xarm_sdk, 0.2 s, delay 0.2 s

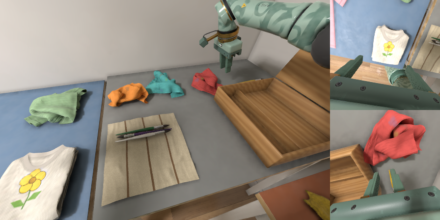R 675 -398 110, -1 -28 -96, 100 -1 -1, 29. L 415 304 206, 0 0 -100, 0 -100 0, 110. Base. Head -14 46. Camera 235 -20 383, 68 -17 -72, -25 -97 0
right.set_servo_cartesian([675.3, -398.2, 110.2, -179.5, 16.3, 89.6])
right.set_gripper_position(225)
left.set_servo_cartesian([414.8, 304.5, 205.5, -180.0, 0.0, 0.1])
left.set_gripper_position(850)
base.move(0.0, 0.0, 0.0)
head.move(-14.4, 45.7)

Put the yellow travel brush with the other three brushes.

right.set_servo_cartesian([681.9, -472.8, 92.9, -179.8, 19.9, 89.2])
left.set_servo_cartesian([414.7, 304.4, 205.5, -180.0, -0.1, 0.1])
base.move(0.2, -0.2, 0.0)
head.move(-14.2, 45.8)
